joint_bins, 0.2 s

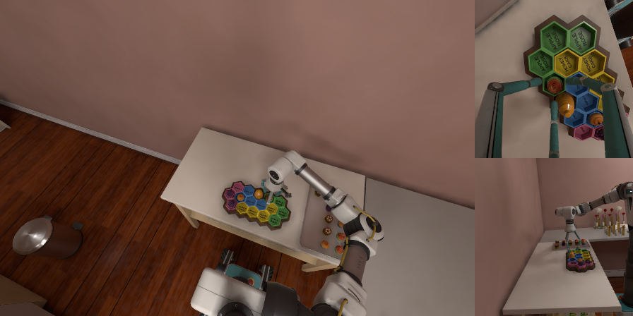R joints 68 25 -74 94 -111 97 125, 481 -2 70, 0 0 -100, -50 87 0, 57, tips 0 -35 199, 31 18 199, -29 18 200. Torso joints 378. Base. Camera 62 18 1088, 48 18 -86, 35 -94 0

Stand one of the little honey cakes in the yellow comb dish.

130 138 131 127 131 127 116 91 128 128 128 128 128 128 128 128 128 128 128 128 128
